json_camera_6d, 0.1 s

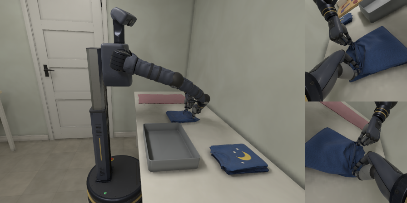R 326 123 1283, -14 93 35, 5 -35 94, 0, tips 14 41 125, 16 57 126, 7 44 68, -10 42 59, -22 40 54. L 298 71 1421, -17 94 31, -29 -35 89, 0, tips 15 -39 124, 16 -55 126, 6 -44 67, -10 -40 59, -21 -40 54. Base. Camera 592, 4 -94 -35
{"right": {"position": [0.326, 0.123, 1.283], "rotation": [-0.989, -0.145, -0.005, 0.047, -0.350, 0.936], "gripper": 0.000, "thumb": [0.014, 0.041, 0.125], "index": [0.016, 0.057, 0.126], "middle": [0.007, 0.044, 0.068], "ring": [-0.010, 0.042, 0.059], "little": [-0.022, 0.040, 0.054]}, "left": {"position": [0.298, 0.071, 1.421], "rotation": [-0.941, -0.063, -0.334, -0.293, -0.346, 0.891], "gripper": 0.000, "thumb": [0.015, -0.039, 0.124], "index": [0.016, -0.055, 0.126], "middle": [0.006, -0.044, 0.067], "ring": [-0.010, -0.040, 0.059], "little": [-0.021, -0.040, 0.054]}, "base": [0.000, 0.000, 0.000]}

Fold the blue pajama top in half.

{"right": {"position": [0.326, 0.123, 1.283], "rotation": [-0.989, -0.145, -0.005, 0.047, -0.350, 0.936], "gripper": 0.015, "thumb": [0.015, 0.025, 0.124], "index": [0.015, 0.068, 0.125], "middle": [0.006, 0.043, 0.070], "ring": [-0.010, 0.041, 0.065], "little": [-0.022, 0.039, 0.056]}, "left": {"position": [0.298, 0.071, 1.421], "rotation": [-0.941, -0.063, -0.334, -0.293, -0.346, 0.891], "gripper": 0.014, "thumb": [0.016, -0.025, 0.124], "index": [0.015, -0.068, 0.125], "middle": [0.006, -0.043, 0.070], "ring": [-0.010, -0.040, 0.063], "little": [-0.022, -0.039, 0.057]}, "base": [0.000, 0.000, 0.000]}
